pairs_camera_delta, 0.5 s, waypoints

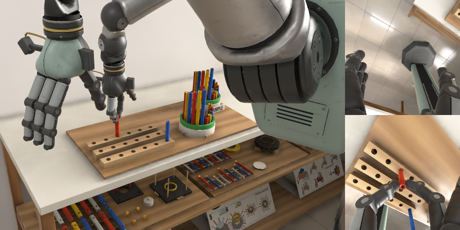R -169 2 1126, -3 85 52, 21 -50 84, 9, tips 0 -14 145, 23 101 130, 0 12 146, -23 102 129. L -176 5 646, -4 89 46, 51 -38 77, 126, tips 0 76 145, 23 -74 147, 0 -74 147, -23 -74 147. Base. Camera 633, 5 -89 -46

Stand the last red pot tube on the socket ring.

R: position x=+4 y=-23 z=-9 rotation rx=-0.1 ry=-0.7 rz=-0.3 grip=-9 thumb thumb_x=+0 thumb_y=+11 thumb_z=-4 index index_x=+0 index_y=-11 index_z=+9 middle middle_x=+0 middle_y=-16 middle_z=-7 ring ring_x=+0 ring_y=-12 ring_z=+9 | L: position x=+0 y=+0 z=+0 rotation rx=+0.0 ry=+0.0 rz=+0.0 | base forward=+0 left=+0 turn_left=+0.1
